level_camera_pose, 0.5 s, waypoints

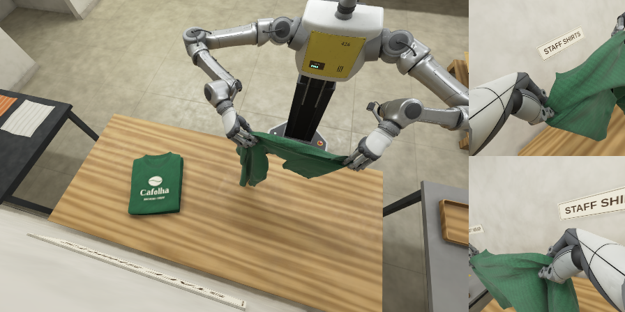R 30 734 438, 73 59 -35, -21 -30 -93, 1, tips 16 36 136, 26 53 135, 8 54 137, -12 53 132. L 357 759 349, -38 90 -22, 53 41 74, 0, tips 18 -45 134, 27 -55 136, 6 -52 136, -11 -51 132. Base. Camera 1220, -5 89 46, 100 6 0
R507684360573559465479470407001t500500500i500500500m500500500r500500500 L589690337462590478553541574000t500500500i500500500m500500500r500500500 B500500500

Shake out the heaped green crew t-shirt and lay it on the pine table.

R509684359589535471478479405000t507550474i492476487m497484491r500499499 L590690337462590477553541574000t506458475i490526487m499513492r500499500
